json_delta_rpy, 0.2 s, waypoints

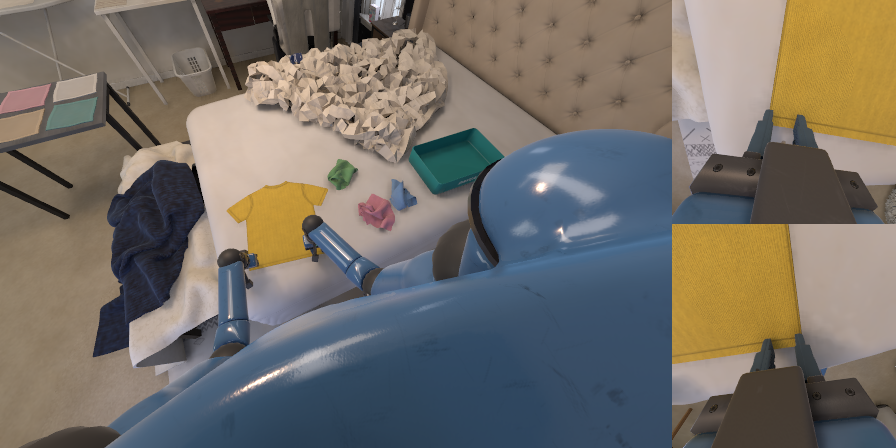R 451 -123 27, 0 0 -100, -23 -97 0, 31. L 516 152 29, 25 -6 -97, -23 -97 0, 31. Base. Camera 88 -29 941, 42 -22 -88, -45 -89 0

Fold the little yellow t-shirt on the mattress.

{"right": {"position": {"x": -0.1, "y": 0.0, "z": -0.4}}, "left": {"position": {"x": -0.1, "y": 0.0, "z": -0.8}}, "base": {"forward": 0.1, "left": 0.0, "turn_left": 0.0}}
